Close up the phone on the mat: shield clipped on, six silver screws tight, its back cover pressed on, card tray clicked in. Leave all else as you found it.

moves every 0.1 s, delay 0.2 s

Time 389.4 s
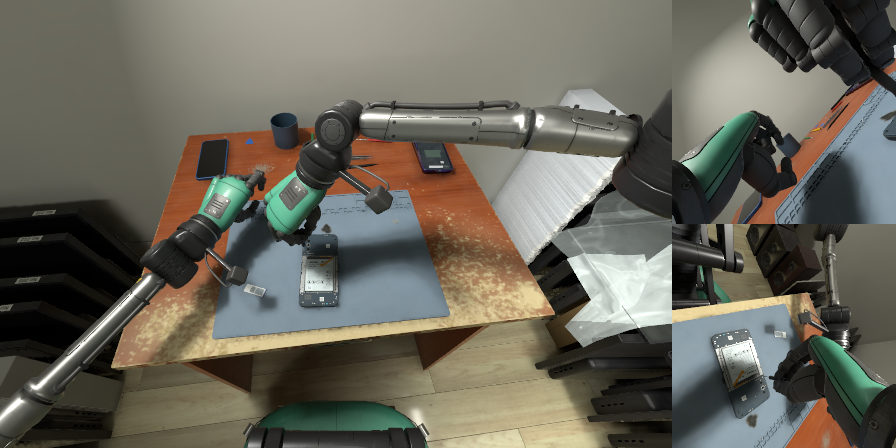C552 R487599320505597525416518449000t515536625i521547622m504552623r491533567l481534562e579531295 L462605350525564573463576447011t517471606i518435608m507456574r490460566l479461560e402586228 E500544

R500499500500510500500
R500500500500506500500
hold
hold
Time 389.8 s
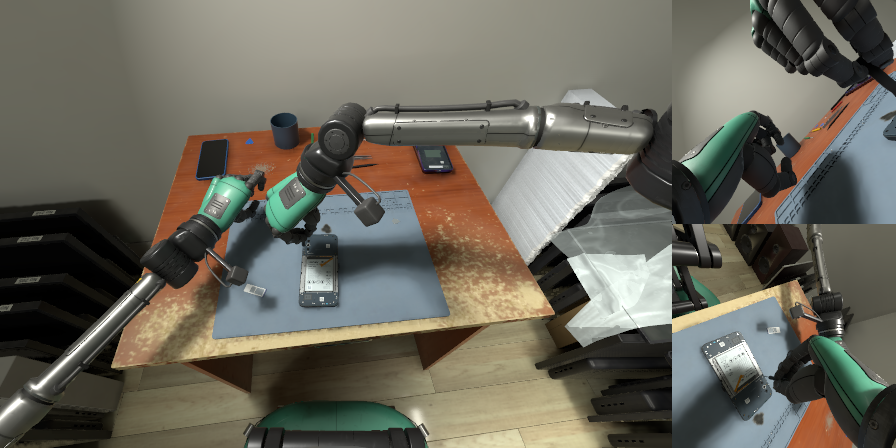C552 R487599320508597524409517462000t515536625i521547622m504552623r491533567l481534562e580530295 L462605350525564573463576447011t517471606i518435608m507456574r490460566l479461560e402586228 E500544

hold
R500499500
R500497500500501500500
R500496500500498500500
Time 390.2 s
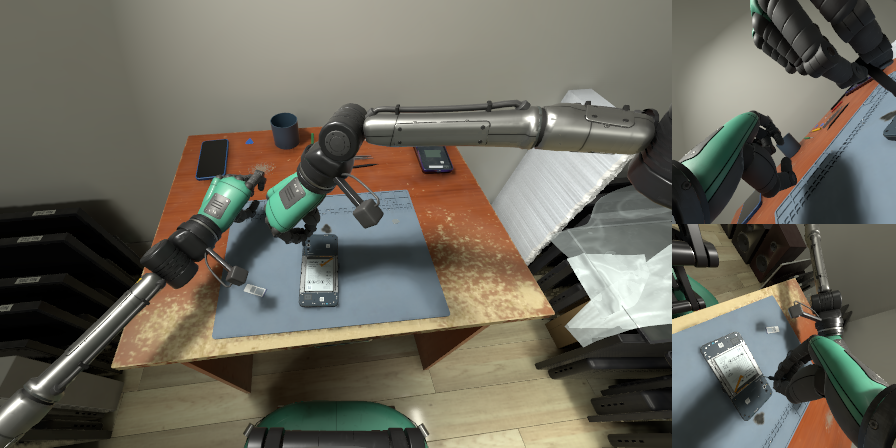C552 R487599320508597524409517462000t515536625i521547622m504552623r491533567l481534562e580530294 L462605350525564573463576447011t517471606i518435608m507456574r490460566l479461560e402586228 E500544

R500497500500492500500
R501498500500484500500
R501499500500476500500e492505502
R502499500500467500500
